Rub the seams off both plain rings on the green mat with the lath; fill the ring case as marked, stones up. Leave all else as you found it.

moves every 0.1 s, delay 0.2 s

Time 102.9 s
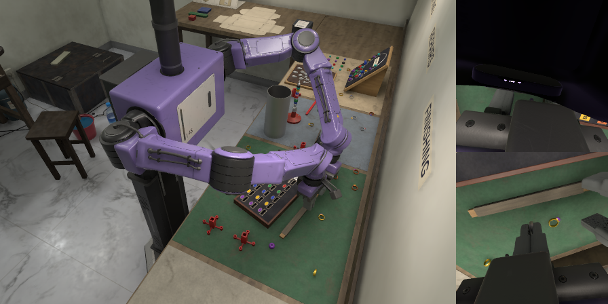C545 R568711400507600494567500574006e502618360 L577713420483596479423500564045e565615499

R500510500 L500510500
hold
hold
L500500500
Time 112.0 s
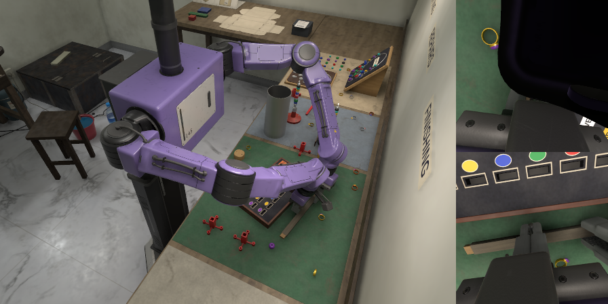C545 R560725407492599508565499576006e503631362 L578727420484597480424500565018e566623494

R462500448e473486454
R484500477e488494480
R510500512e508505514 Le500501500
R532500540e523513540
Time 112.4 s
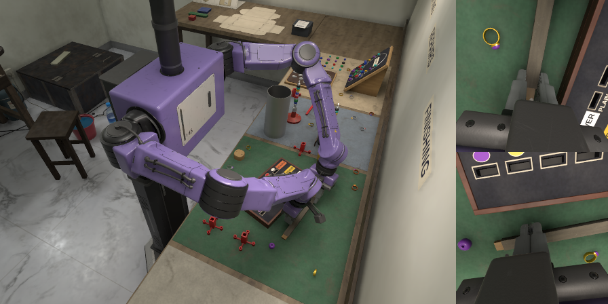C545 R551725394493599508565498576006e496626348 L578727420484597480423500564019e566623494

R537500547498500499500e524513547
R516500520498500498500e510502520
R489499485498500496500e493489484
R468499457498500496500e478480459
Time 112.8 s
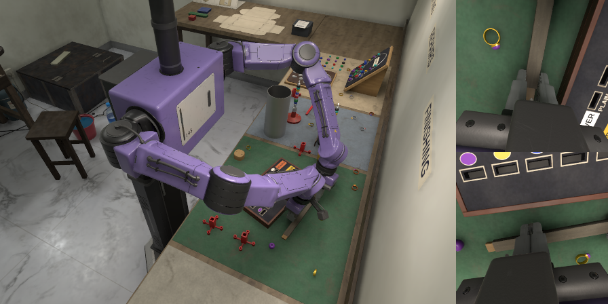C545 R557725401492599507565500576006e501628356 L578727420484597480423500564019e566624495

R463499450497500496500e474479456
R484499478496500497500e489489482
R511500513496500497500
R532500541496500497500
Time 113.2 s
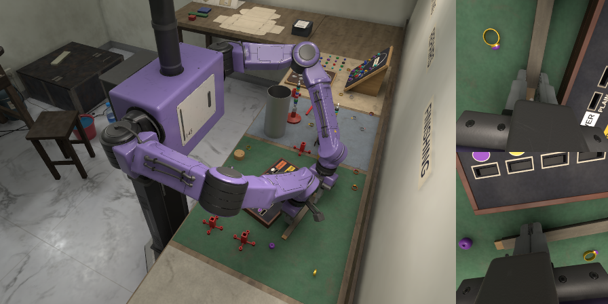C545 R551724394496600505565499576006e496624349 L578727419484597480423500564019e566624495

R536499547496500496500
R515499520497500495500
R488499485497500495500e493487487
R468499457497500495500e479481461
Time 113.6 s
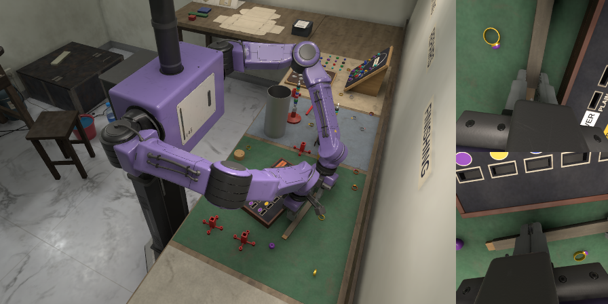C545 R557725401499600500565501576006e501625357 L578727420484597480423500564019e566623495

R463499450497500496500
R484499477497500496500
R510500513496500497500
R531500540496500497500
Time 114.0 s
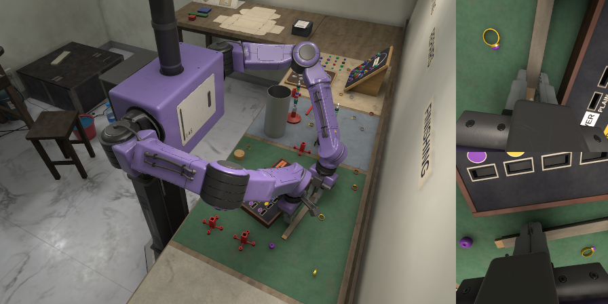C545 R551724394505600497565499576006e497620350 L578727419484597480423500564019e566624495

R536500547496500496500e523514545
R515500519497500496500e509503519
R488500484498500495500e494491488
R468499456498500495500e481478465
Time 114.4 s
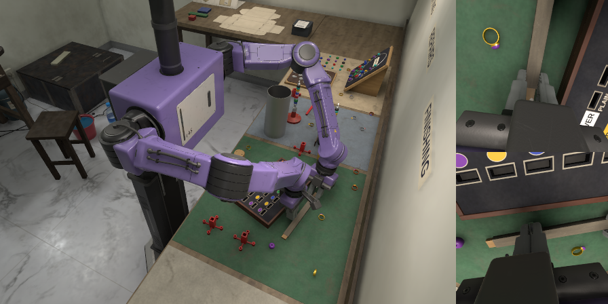C545 R557724401508599493565501576006e502621359 L578727420484597480423500564019e566624495

R463500451497500496500e478478463
R483501478497501497500
R510501513496500497500
R531501539496500497500
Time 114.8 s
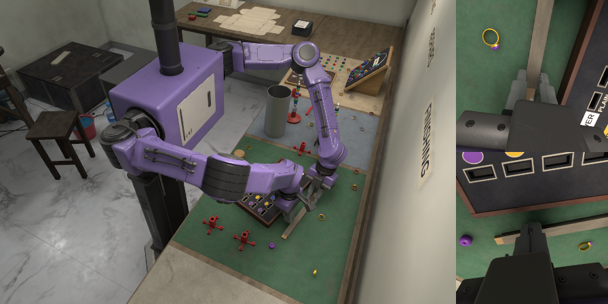C545 R551724394513599490565499576006e498616353 L578727420484597480423500564019e566624495

R536500546496500497500e521515544
R515500519497500496500
R488500485497500496500
R468500457498500495500e484479469
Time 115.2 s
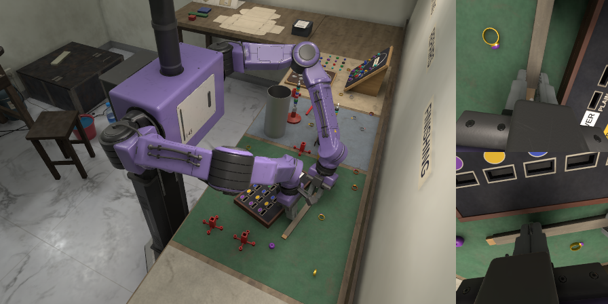C545 R557724401516598486565501576006e502618361 L578727420484597480423500564019e566624495

R463500451497500496500e481480465
R483500478497500497500e492490486
R510501512496500497500e507502515
R531500539496500497500e519512540
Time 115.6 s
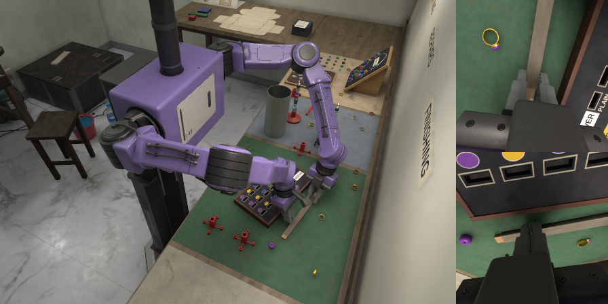C545 R551724394521596483565499576006e500614356 L578727420484597480423500564019e566624495

R536500546497500496500e519516543
R515500520498500497500e508505520
R488500485499500497500e495492490
R468500457e485482468
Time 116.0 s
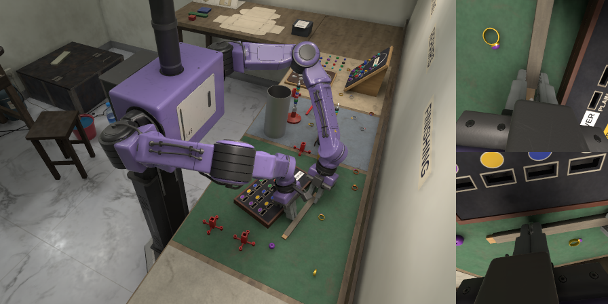C545 R557724401524595479565501576006e503616365 L578727420484597480423500564019e566624495

R463499450e481481462
R484499477
R510498511
R534499536e515516530
